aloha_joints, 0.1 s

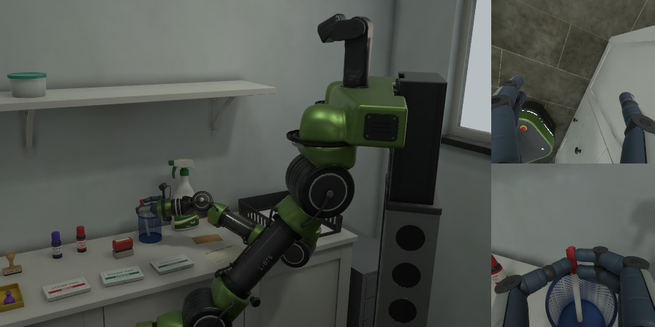R joints 7 11 102 -138 38 -125, 747 -290 925, 92 -38 -14, -38 -93 3, 3, tips 0 -10 129, 12 10 131, -12 10 130. L joints 26 33 55 36 -65 115, 677 440 665, 5 1 -100, 87 -50 4, 126, tips 0 75 145, 12 -74 147, -12 -74 147. Torso joints 482. Camera -26 1244 1549, 24 -93 -27, -97 -26 2
[0.447, 0.581, 0.968, 0.633, -1.137, 2.009, 1.00, 0.000, 0.075, 0.145, 0.012, -0.074, 0.147, -0.012, -0.074, 0.147, 0.118, 0.183, 1.781, -2.404, 0.666, -2.178, 0.02, 0.000, -0.010, 0.129, 0.012, 0.010, 0.131, -0.012, 0.010, 0.130, 0.482]

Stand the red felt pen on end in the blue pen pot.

[0.447, 0.581, 0.968, 0.633, -1.137, 2.009, 1.00, 0.000, 0.075, 0.145, 0.012, -0.074, 0.147, -0.012, -0.074, 0.147, 0.118, 0.183, 1.781, -2.404, 0.666, -2.178, 0.00, 0.000, -0.009, 0.129, 0.012, 0.009, 0.131, -0.012, 0.009, 0.130, 0.483]
